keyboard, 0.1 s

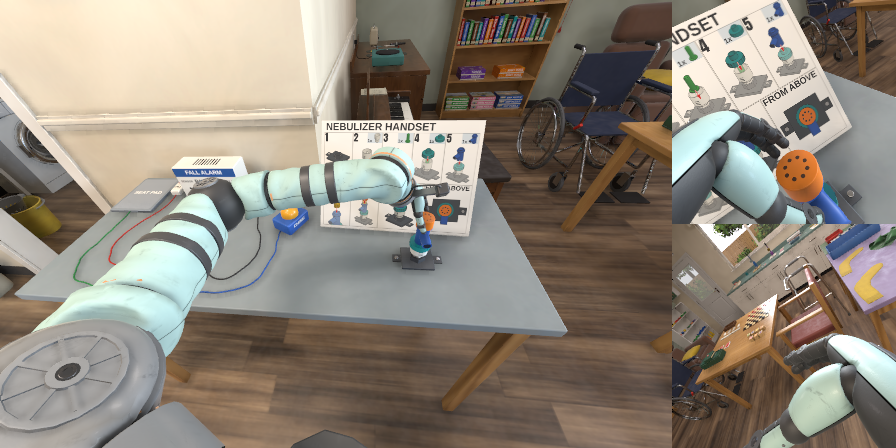R 497 124 3, 23 23 95, 92 28 -29, 81, tips 13 -10 103, 18 89 104, 3 90 105. L 169 391 429, 38 92 -13, -25 -3 -97, 62, tips 13 -2 104, 18 -77 105, 4 -76 105. Base. Head 30 36. Camera 533, -4 68 73, 100 7 0

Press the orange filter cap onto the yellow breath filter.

L> a7 r13
